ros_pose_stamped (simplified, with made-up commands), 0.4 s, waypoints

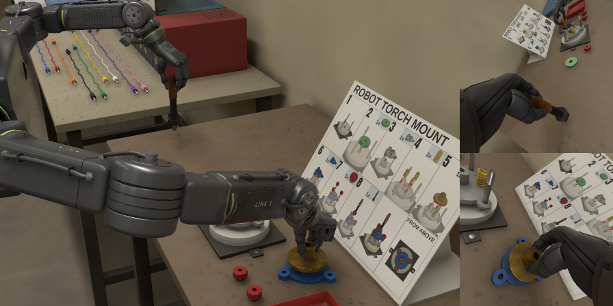R 617 -221 51, 0 0 -100, 79 61 0, 20, tips 12 22 104, 20 55 106, 5 54 105, -8 36 47, -18 35 43. L 464 360 190, 0 0 -100, -76 65 0, 15, tips 13 -24 105, 18 -53 106, 4 -51 106, -10 -45 102, -23 -46 92. Base. Camera 260 -1041 715, 22 86 -46, 97 -25 -2
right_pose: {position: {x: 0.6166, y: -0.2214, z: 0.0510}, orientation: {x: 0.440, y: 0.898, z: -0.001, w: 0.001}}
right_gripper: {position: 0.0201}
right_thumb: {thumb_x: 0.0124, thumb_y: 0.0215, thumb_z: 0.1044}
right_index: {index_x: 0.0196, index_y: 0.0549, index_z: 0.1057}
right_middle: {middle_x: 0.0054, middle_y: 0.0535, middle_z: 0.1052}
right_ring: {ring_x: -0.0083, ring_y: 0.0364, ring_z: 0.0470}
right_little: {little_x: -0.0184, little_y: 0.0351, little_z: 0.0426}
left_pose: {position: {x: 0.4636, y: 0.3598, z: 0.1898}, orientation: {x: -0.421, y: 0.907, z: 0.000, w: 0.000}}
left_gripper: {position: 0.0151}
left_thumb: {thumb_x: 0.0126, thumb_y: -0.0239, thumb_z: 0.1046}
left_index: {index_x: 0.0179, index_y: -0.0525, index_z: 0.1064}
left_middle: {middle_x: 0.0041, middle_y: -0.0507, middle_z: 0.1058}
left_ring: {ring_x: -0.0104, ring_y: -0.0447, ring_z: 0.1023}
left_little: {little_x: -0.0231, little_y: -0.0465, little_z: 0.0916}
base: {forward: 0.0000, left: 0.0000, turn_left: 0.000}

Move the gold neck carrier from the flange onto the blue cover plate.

right_pose: {position: {x: 0.6157, y: -0.2217, z: 0.0494}, orientation: {x: 0.446, y: 0.895, z: -0.001, w: 0.002}}
right_gripper: {position: 0.0236}
right_thumb: {thumb_x: 0.0123, thumb_y: 0.0195, thumb_z: 0.1043}
right_index: {index_x: 0.0198, index_y: 0.0575, index_z: 0.1057}
right_middle: {middle_x: 0.0054, middle_y: 0.0547, middle_z: 0.1052}
right_ring: {ring_x: -0.0084, ring_y: 0.0357, ring_z: 0.0466}
right_little: {little_x: -0.0179, little_y: 0.0344, little_z: 0.0433}
left_pose: {position: {x: 0.4632, y: 0.3602, z: 0.1903}, orientation: {x: -0.421, y: 0.907, z: 0.000, w: 0.000}}
left_gripper: {position: 0.0000}
left_thumb: {thumb_x: 0.0156, thumb_y: -0.0379, thumb_z: 0.1006}
left_index: {index_x: 0.0172, index_y: -0.0388, index_z: 0.1015}
left_middle: {middle_x: 0.0042, middle_y: -0.0481, middle_z: 0.1044}
left_ring: {ring_x: -0.0104, ring_y: -0.0446, ring_z: 0.1023}
left_little: {little_x: -0.0230, little_y: -0.0465, little_z: 0.0916}
base: {forward: -0.0003, left: 0.0000, turn_left: 0.000}
